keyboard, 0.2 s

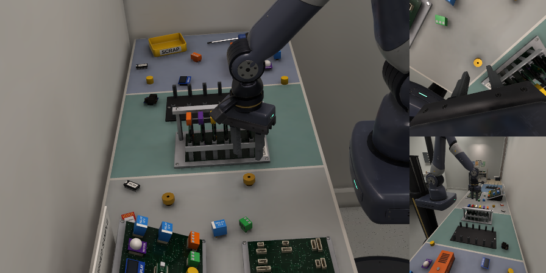R 40 769 1000, -1 100 0, -88 -1 48, 42. Base. Camera 865, -4 59 81, 100 7 0

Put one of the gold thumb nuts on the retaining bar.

> f21
